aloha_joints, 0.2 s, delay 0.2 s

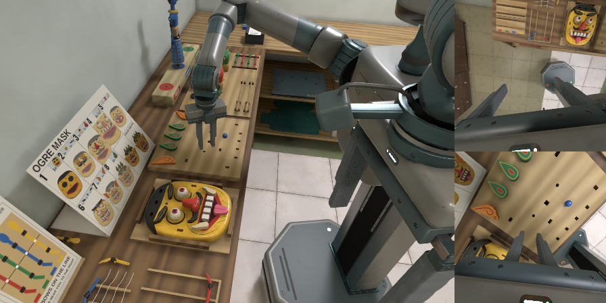R joints 108 40 -118 117 -85 69 -32, 536 -202 81, 1 0 -100, -97 -25 -1, 32. L joints 6 130 20 107 137 -99 27, 376 435 469, 0 0 -100, 0 -100 0, 128. Torso joints 672. Base. Camera 564 604 795, -9 -73 -68, -99 11 2
[0.113, 2.267, 0.355, 1.871, 2.387, -1.735, 0.464, 1.00, 1.879, 0.705, -2.055, 2.040, -1.492, 1.212, -0.553, 0.25, 0.672, 0.000, 0.000, 0.000]

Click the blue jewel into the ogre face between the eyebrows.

[0.111, 2.268, 0.355, 1.871, 2.387, -1.734, 0.463, 1.00, 1.921, 0.956, -2.136, 2.207, -1.574, 1.235, -0.387, 0.25, 0.671, 0.000, 0.000, 0.000]
